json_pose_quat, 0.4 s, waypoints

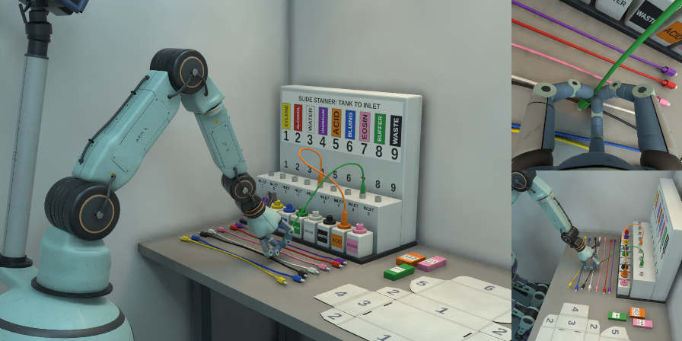R 550 29 28, 57 -1 -82, -12 -99 -7, 4, tips 0 -14 131, 7 4 131, -6 4 130. Base. Camera -595 -1218 610, 63 75 -21, 76 -65 0
{"arm": {"position": [0.550, 0.029, 0.028], "rotation": [0.014, -0.952, 0.068, -0.299], "gripper": 0.004, "thumb": [0.000, -0.014, 0.131], "index": [0.007, 0.004, 0.131], "middle": [-0.006, 0.004, 0.130]}, "base": [0.000, 0.000, 0.000]}

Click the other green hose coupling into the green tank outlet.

{"arm": {"position": [0.551, 0.037, 0.074], "rotation": [0.010, -0.933, 0.049, -0.356], "gripper": 0.000, "thumb": [0.000, -0.004, 0.126], "index": [-0.004, -0.002, 0.123], "middle": [0.004, -0.002, 0.122]}}
